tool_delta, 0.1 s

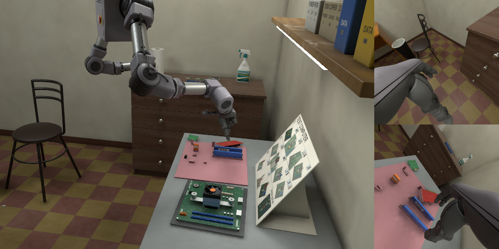R 204 585 1336, 30 95 -4, 5 3 100, 69, tips 15 5 124, 24 89 125, 5 89 125, -11 40 66, -27 37 59. L -239 574 2000, 35 92 17, 89 -27 -37, 96, tips 15 12 123, 26 -105 124, 5 -106 125, -16 -106 122, -40 -102 103. Base. Camera 713, 2 38 93, 100 -4 0

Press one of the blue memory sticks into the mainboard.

R499500504499503501496t500504500i500497500m500497500r500500500l500501500 L500500500 B500500500
